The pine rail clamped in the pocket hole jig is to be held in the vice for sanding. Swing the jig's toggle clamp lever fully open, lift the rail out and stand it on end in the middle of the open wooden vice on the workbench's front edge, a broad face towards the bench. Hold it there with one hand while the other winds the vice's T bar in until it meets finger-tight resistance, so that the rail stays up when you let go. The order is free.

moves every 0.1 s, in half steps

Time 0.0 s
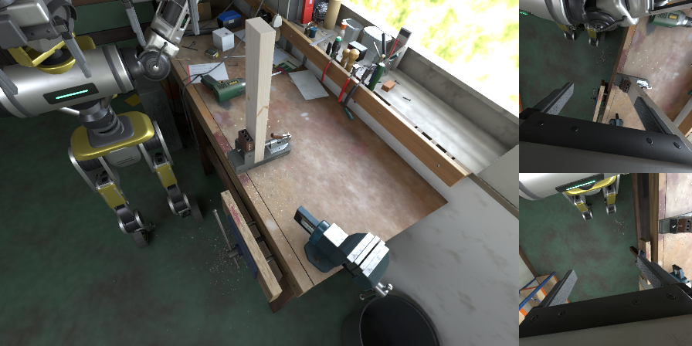C556 R407573350500600500588500547110e338538343 L453572391500600500588500547110e464551454

hold
L503500505499494504500
L510502514500482508500e496508517
L527504533497468513500e485514539
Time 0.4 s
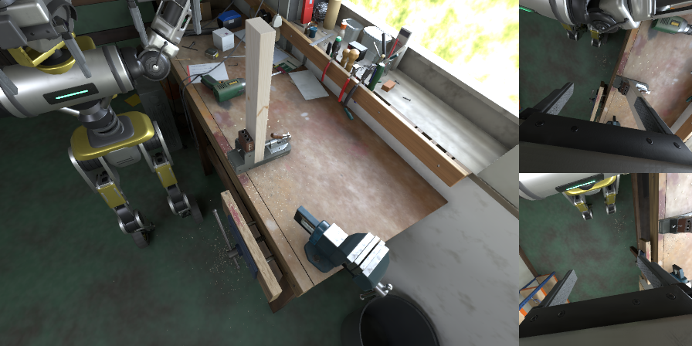C556 R407573349500600500588500547110e338538343 L455572393496600500583504555110e464552455

L543508549496456517494e472520560
L556512560495450522500e469526567
L565516564493448522491e470530561
L572522559493446520500e482538554
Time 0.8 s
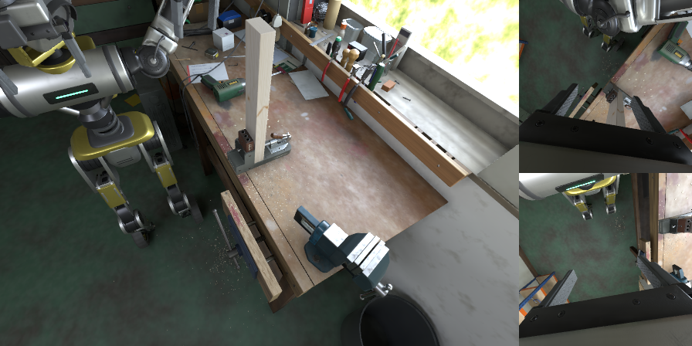C556 R407573350500600500588500547110e338538343 L465574404483598492561517578095e458558468

L577528553492446518489e498544544
L581534544492446518500e509546535
L583538535490446519488e509542529
L584542525490446519500e509536520
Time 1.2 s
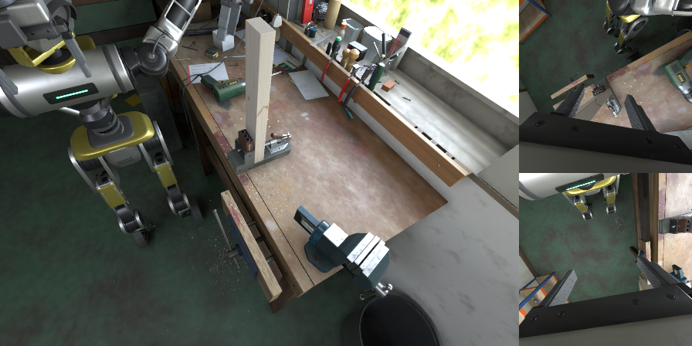C556 R407573350500600500588500547110e338538343 L484582415474593474517531594072e459567476

L588548515488446519486e512532514
L592552504488446517500
L594554496488446517482
L595556485486446518500
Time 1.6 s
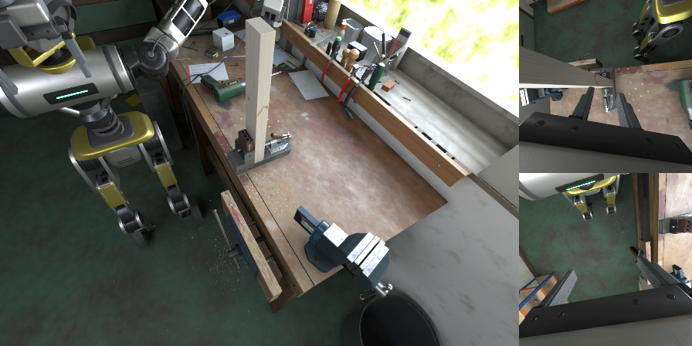C556 R407573350500600500588500547110e338539343 L501592416474587458480538590040e462574478

L597556474484448518500
L587544466486452518500
L572528466487460515500e525506484
L545512475492472508500e516500488
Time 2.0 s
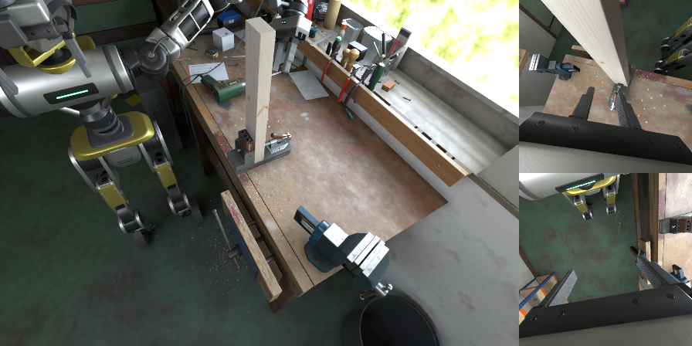C556 R407573350500600500588500547110e338538343 L519601410480578441446542573040e469578476

L520504489497488503500
hold
L500498500
hold
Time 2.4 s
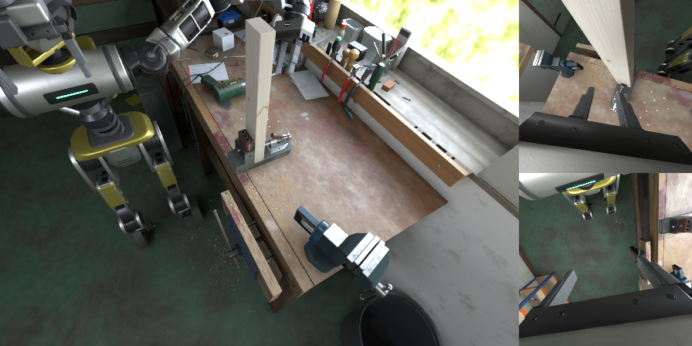C556 R407573350500600500588500547110e338538343 L522602408483577439441542569040e470578475

hold
hold
R500506500e500506500 L500506500e498506500
R500518500e500518500 L500518500e498516500
R500528500e500530500 L500530500e498528500
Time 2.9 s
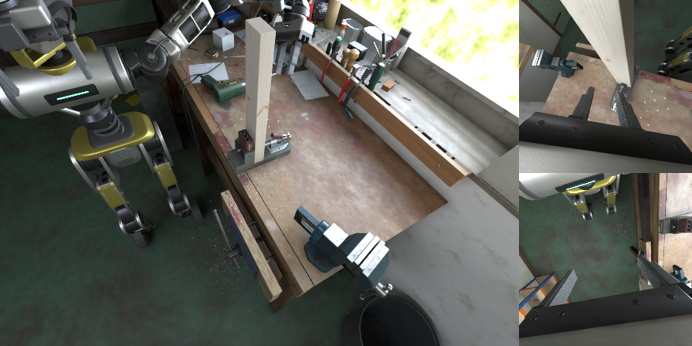C556 R407575350500600500588500547110e338540343 L521604408483577439441542569040e470580475

R500538500e500538500 L500538500e500538500
R500548500e500542498 L500546500e499544502
R500554500e497544497 L500552500e499546502
R500550500e499544496 L500550500e499546502
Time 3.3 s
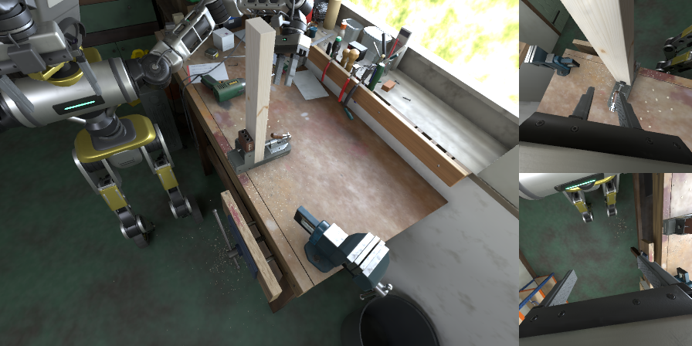C556 R407585350500600500588500547110e338549342 L522613408483577439441542569040e470589475

R500544500e500542498 L500546500e499544502
R500538500e500540502 L500540500e500540500
R500538500e500540502 L500540500e500540500
R500542500e500542500 L500540500e500542500
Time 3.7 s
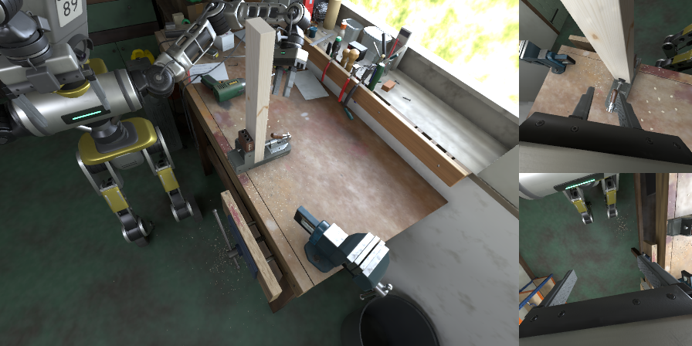C556 R407594350500600500588500547110e338558342 L522623408483577439441542569040e470598476

R500540500e500542500 L500540500e500542500
R500540500e500542500 L500540500e500540500
R500542500e500542500 L500542500e498540500
R500542500e500542500 L500542500e498542500
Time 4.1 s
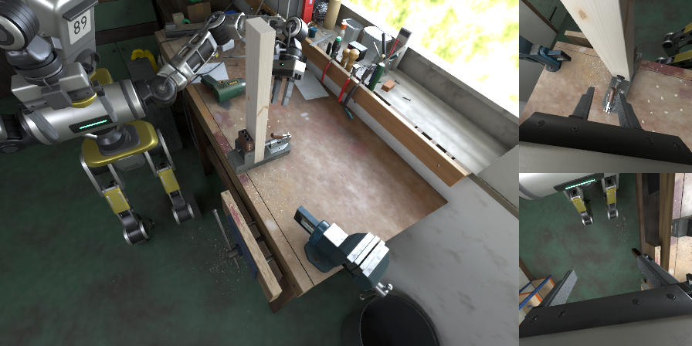C556 R407603350500600500588500547110e338567342 L522632408483577439441542569040e469607475

R500540500e500542500 L500542500e500542500
R500538500e500542502 L500540500e500542500
R500542500e500542500 L500542500e500544500
R500542500e500542500 L500540500e500542500
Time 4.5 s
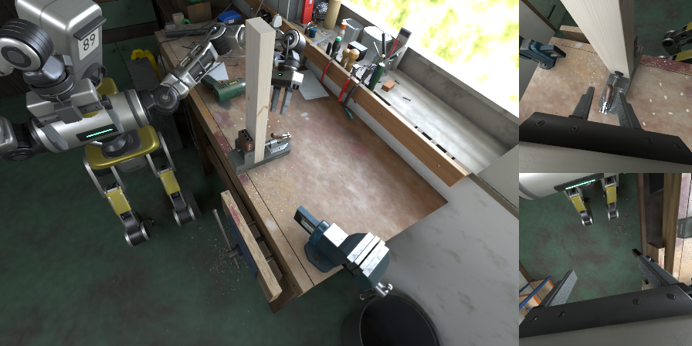C556 R407612350500600500588500547110e338576342 L522641408483577439441542569040e470616475

R500542500e500542500 L500542500e500542500
R500540500e500542502 L500540500e498540500
R500534500e503542503 L500534500e500540498
R500522500e503534503 L500522500e500532498
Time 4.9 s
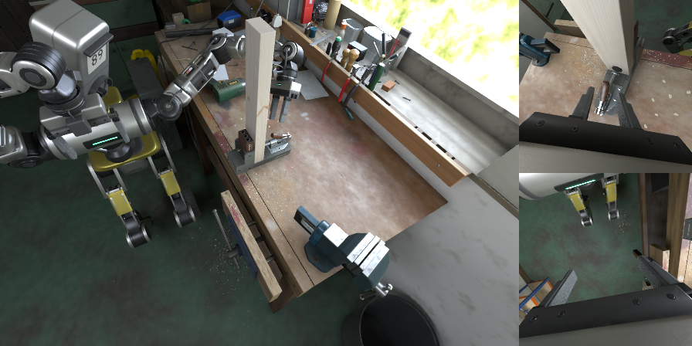C556 R407620350500600500588500547110e338585343 L522649408483577439441542569040e470625475

R500510500 L500510500
hold
hold
hold
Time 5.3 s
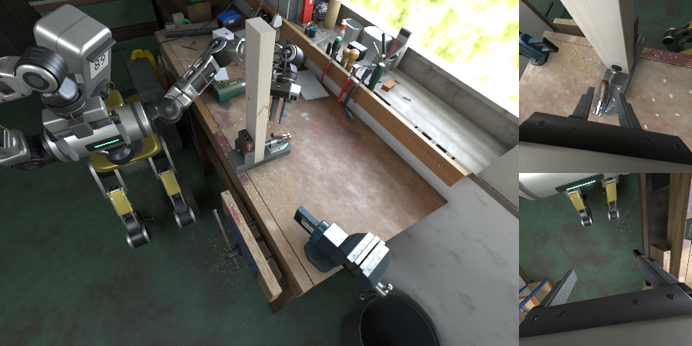C556 R407621350500600500588500547110e338587343 L522650408483577439441542569040e470626475

hold
L497518486
L496534474
L494542467
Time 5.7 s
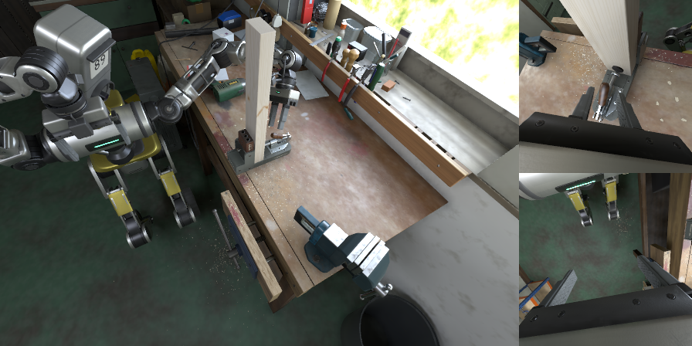C556 R407621349500600500588500547110e338587343 L521655405483577439441542569040e470627475

L492540469
L493534473
L495528479
L497518486
